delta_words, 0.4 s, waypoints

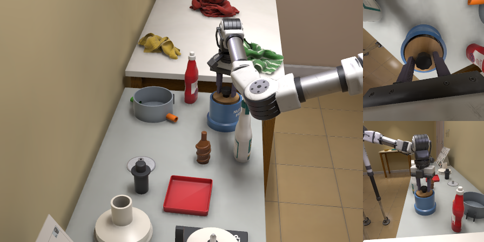R 161 863 1518, 0 100 -1, -87 0 49, 42. Base. Camera 989, 1 54 84, 100 -1 0

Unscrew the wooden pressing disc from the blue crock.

R down 1 cw 52 B500500500
